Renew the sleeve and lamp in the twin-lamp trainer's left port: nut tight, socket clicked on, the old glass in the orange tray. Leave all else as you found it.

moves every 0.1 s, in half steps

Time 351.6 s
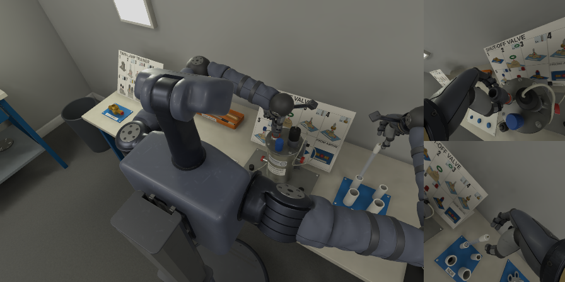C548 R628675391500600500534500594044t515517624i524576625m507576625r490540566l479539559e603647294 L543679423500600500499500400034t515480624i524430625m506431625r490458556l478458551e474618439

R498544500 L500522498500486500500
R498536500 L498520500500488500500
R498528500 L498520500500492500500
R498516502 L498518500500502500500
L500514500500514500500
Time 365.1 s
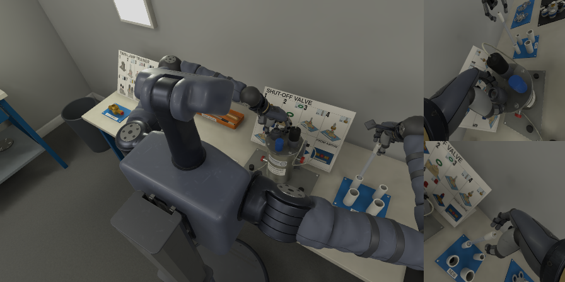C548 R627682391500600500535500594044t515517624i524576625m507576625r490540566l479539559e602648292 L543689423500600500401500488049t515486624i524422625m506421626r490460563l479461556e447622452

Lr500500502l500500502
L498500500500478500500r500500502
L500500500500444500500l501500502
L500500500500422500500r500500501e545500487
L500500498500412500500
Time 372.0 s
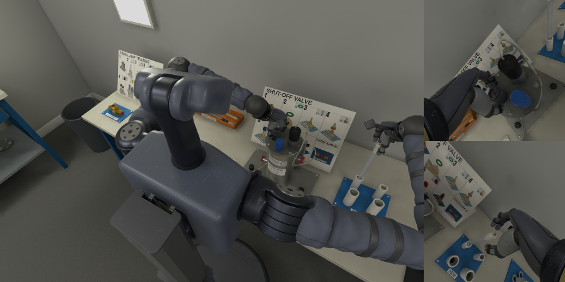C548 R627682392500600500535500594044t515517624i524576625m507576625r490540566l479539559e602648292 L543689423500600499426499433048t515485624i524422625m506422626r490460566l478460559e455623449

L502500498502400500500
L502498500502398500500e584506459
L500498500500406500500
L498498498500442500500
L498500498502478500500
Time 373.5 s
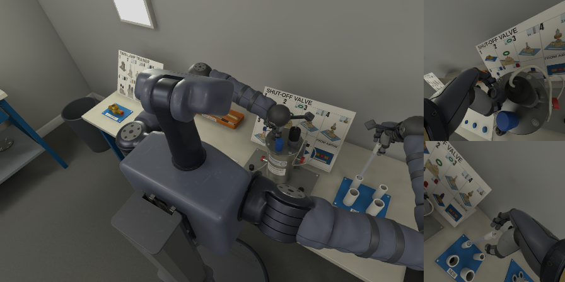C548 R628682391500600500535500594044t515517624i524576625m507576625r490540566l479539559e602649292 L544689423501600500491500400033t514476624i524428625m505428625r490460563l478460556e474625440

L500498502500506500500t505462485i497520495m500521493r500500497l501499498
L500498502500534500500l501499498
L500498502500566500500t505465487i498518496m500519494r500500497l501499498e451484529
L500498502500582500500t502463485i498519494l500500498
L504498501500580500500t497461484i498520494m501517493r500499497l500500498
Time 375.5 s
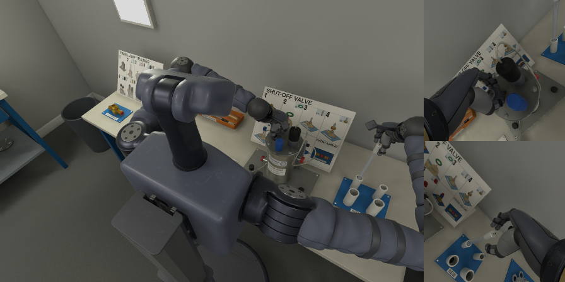C548 R628683391500600500535500594040t515519625i524574625m506574625r490540566l479539559e602649292 L545689422501600500424501435027t522473624i525434624m506428625r490458556l478458551e458622448

Rt500505500i500496500m500495500 Lt500501500i499499500m499500500
R496498501t500505500i500496500m500495500 L493500509t499502500i499498500m500498500
Rt500504500i500496500m500495500 L493500509t498503500i499497500m500497500
Rt500505500i500496500m500495500 Lt497503500i500497500m500496500
Rt500505500i500496500m500495500 Lt493513500i500487500m500489500r500500503l500501501
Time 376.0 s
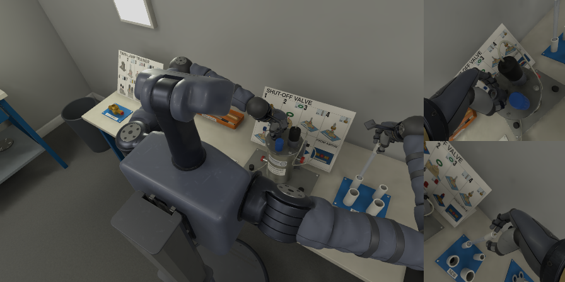C548 R627682392500600500535500594027t515526625i524568625m506567625r490540566l479539559e602649292 L544689423501600500424501435037t524479624i525429625m506424626r490458556l478458551e457622449

Rt500505500i500496500m500495500 Lt491516500i499483500r500501504l501502505
Rt500505500i500496500m500495500 Lt491514500i499487500m500494500r500500505l500501504
Rt500505500i500496500m500495500 Lt496504500i499496500r500500504l500501503
R500500498t500505500i500496500m500495500 L500500498i500502500r500500503l500500502
Rt500505500i500496500m500495500 Lt501497500
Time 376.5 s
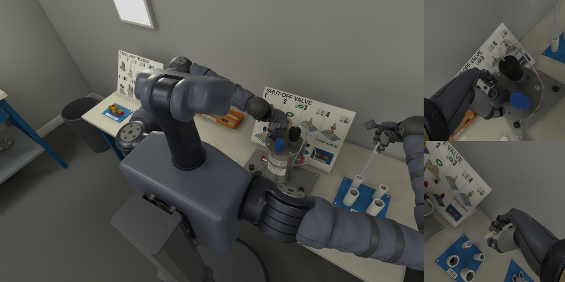C548 R627682391500600500535500594014t515532625i524562625m507560626r490540566l479539559e602649292 L544689423501600500424500435060t515491624i524416625m506416626r490458563l478460556e457622449

Rt500500499i500496500m500499499 Lr500500502l501500502
R500500502t500500499i500496500m500500499
Ri500495500 Lr500500502l500500502
Ri499500500m500499500 Lr500501501
Rt500507498i499499499m500497499r500500499l500500499
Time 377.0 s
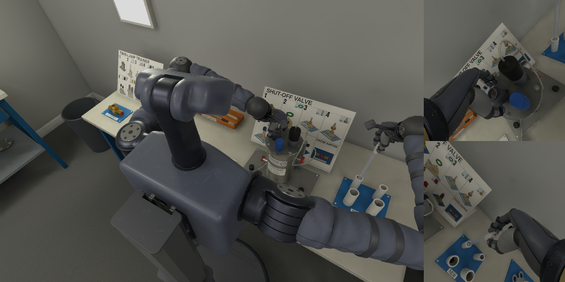C548 R627682391500600500535500594013t515531624i524558626m507560625r490540566l479539559e602649292 L544689423501600500424500435059t515490624i524417625m506416626r490459565l478460559e457622449

Rt501513497i499497498m499495498r500500497l500500498 Lr500501501l501500501
Rt501515496i499494498m499494497l501500497
Rt501509498i499496499m500495498r500500497
R500494500r500500497l501501497 L498496502
R500476500 L498472502l500501500
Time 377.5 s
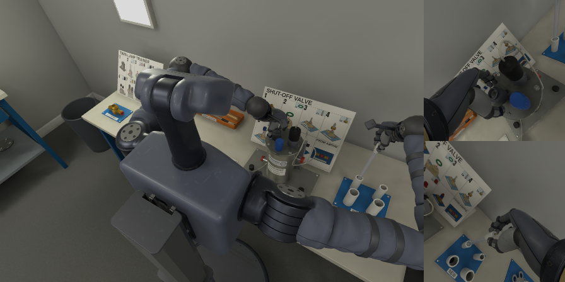C548 R628682391500600500535500594011t515533624i523559625m507559625r490540561l479539556e602649292 L543688423500600500424500435059t515490624i524417625m506416626r490459566l479460559e457622449

R500452498r500500497l500500498 L498448502500502500500
R498426498r500501497l500500498 L485442504500512500500
R498406498 L468450507500522500500
R498396502500498500500r500501497l500501498 L458464512500528500500e435480514
R493394509498496500500 L453478515500532500500e429486513
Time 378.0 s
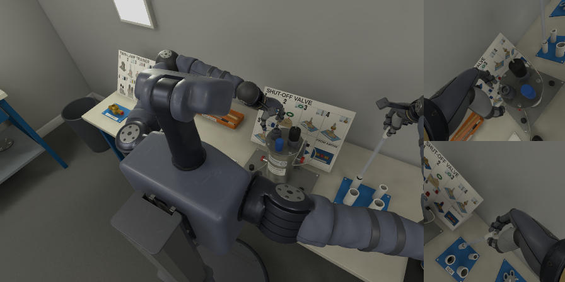C548 R627659391500600500534500594011t515533624i523559625m507559625r490541558l479540553e604645297 L537675425500600500414500449059t515490624i524417625m506416626r490459566l479461559e446616451

R476400525498486500500 L453484515500534500500
R461410540500476500500t500510497i499494498r500501499l500501499 L453484513500534500500
R454416549500472500500t500512497m499494498 L455484513500534500500
R449418553500472500500t500512496m499493497l500501499 L459486514500530500500
R447420552500470500500t501512496r499501499 L466488511498524500500
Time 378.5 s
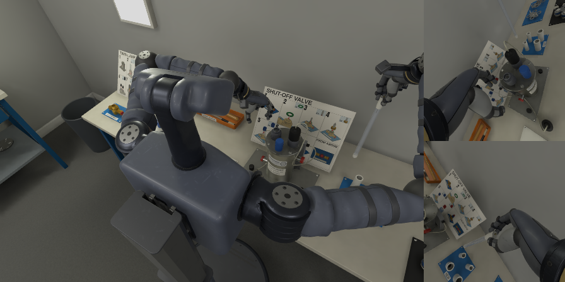C548 R616634403500600500512500599010t515534624i523559625m506559625r490542556l478541551e606638317 L525671428501600500403501477059t515490624i524417625m506416626r490459566l479461559e427615453

R449420553500470500500i499494498 L475492506498518500500
R447422552500470500500 L487496504500510502500
R441426551500470500500
R431438550500472500500e477452567
R419450548502474500500e476460559
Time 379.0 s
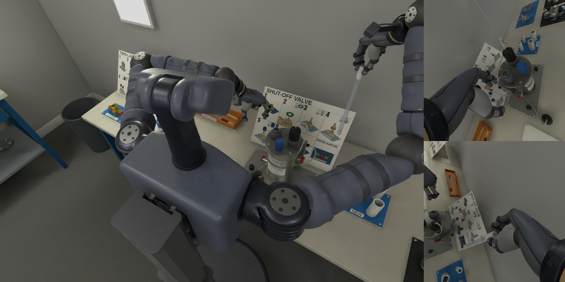C548 R599615417500600499483501599010t515534624i523559625m506559625r490542556l478542551e601625339 L522671429500600500401500483059t515490624i524417625m506416626r490459566l479461559e422616453

R410462546502476500500t500510497i499495498m500495498r500501500e475470555
R404474544500478500500t500507498i500496498m500496498
R400484541500480500500
R401488537500480500500t500508498
R402490531500480500500i499496499
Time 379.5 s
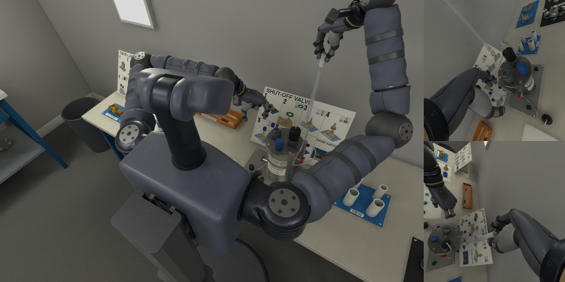C548 R572609428500600499463501593011t515533624i524558625m506559625r490543556l478542551e593620354 L522671429500600500401500483059t515490624i524417625m506416626r490459566l479461559e422616453

R403490523502482500500
R412494506502486500500e485494520
R423500488500490502500e498490500
R435504476500492502500e503496494
R442506473500492500500t501511497i499495499m500495498
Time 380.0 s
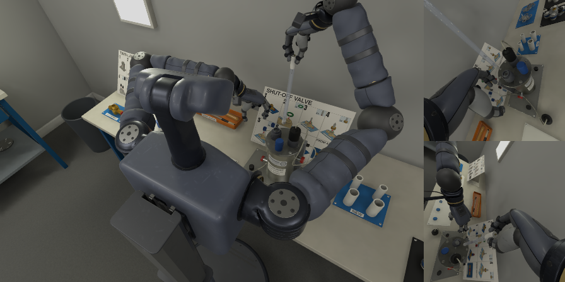C548 R550609427500600500453500588011t515533624i524559625m506559625r490543556l478542551e589618359 L522671429500600500401500483059t515490624i524417625m506416626r490459566l479461559e422616453

R451506476500494500500t501509497i499496499
R460506482500496502500
R477504490
R493500495t500508498
hold
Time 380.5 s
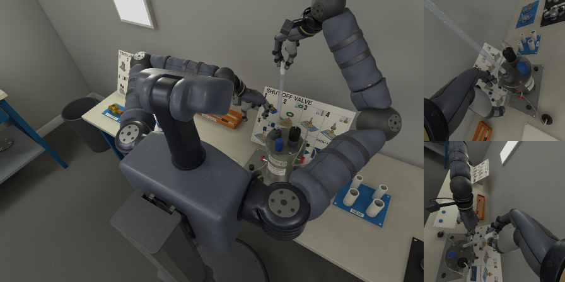C548 R543610423500600500451500587011t515533624i523559625m507559625r490543556l478542551e589619360 L522671429500600500401500483059t515490624i524417625m506416626r490459566l479461559e422616453

hold
hold
L498500500
hold
R498500498
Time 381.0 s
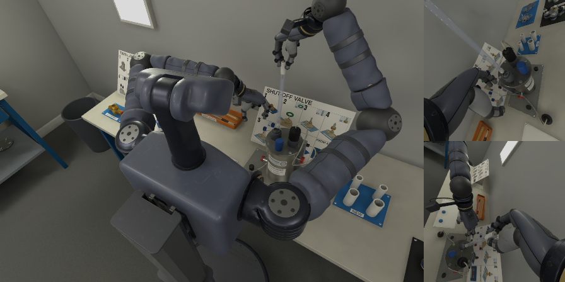C548 R543610423500600500451500587011t515533624i523558625m507559625r490543556l478542551e589619360 L522671429500600500401500483059t515490624i524417625m506416626r490459566l479461559e422616453

R497500495
R495500495
R495498495
hold
R496500497
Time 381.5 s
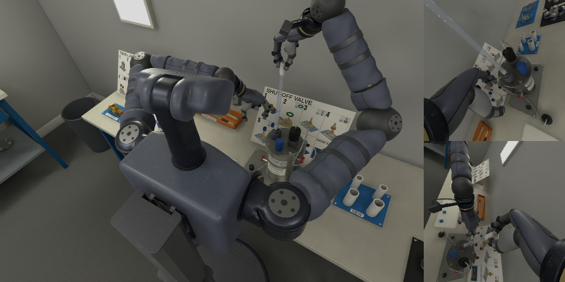C548 R542610422500600500451500587011t515533624i523558625m507559625r490543556l478542551e589619359 L522671429500600500401500483059t515490624i524417625m506416626r490459566l479461559e422616453

R498500498
hold
hold
hold
R502506502
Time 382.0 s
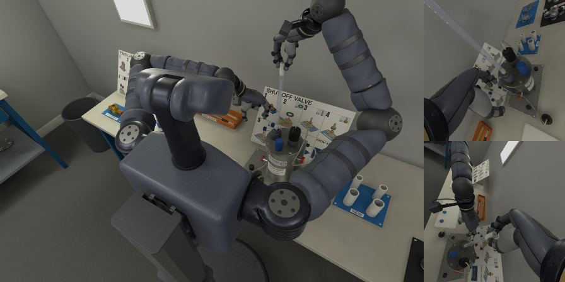C548 R542610422500600500451500587011t515533624i523558625m507559625r490543556l478542551e589619359 L522671429500600500401500483059t515490624i524417625m506416626r490459566l479461559e422616453

R503512505
R504516503
R504516501
R502516500
R500516500
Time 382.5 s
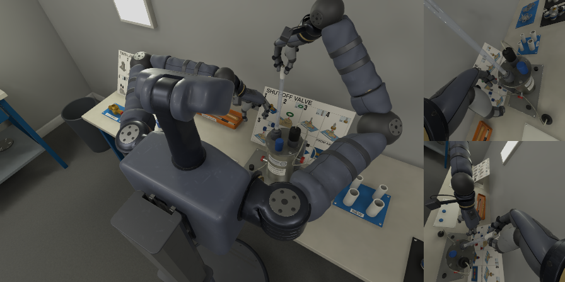C548 R543615423500600500451500587011t515533624i523558625m507559625r490543556l478542551e590622359 L522671429500600500401500483059t515490624i524417625m506416626r490459566l479461559e422616453

hold
hold
Rt501509498
hold
R498502498 L498502498500498500500t500501500i500499500
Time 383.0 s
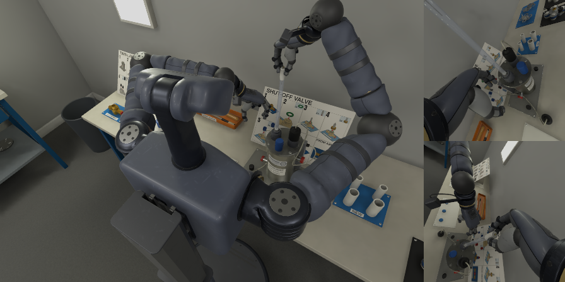C548 R543615423500600500451500587011t515533624i523558625m507559625r490543556l478542551e591623359 L522671429500600500401500483059t515490624i524417625m506416626r490459566l479461559e422616453

R500514500 L489512490500490498500
R500528500 L477524480500482500500
R500534500 L466536472500474502500
R502538500 L460542469500468500500e498508502
R502546500500504498500 L459546467500466500500e506516503
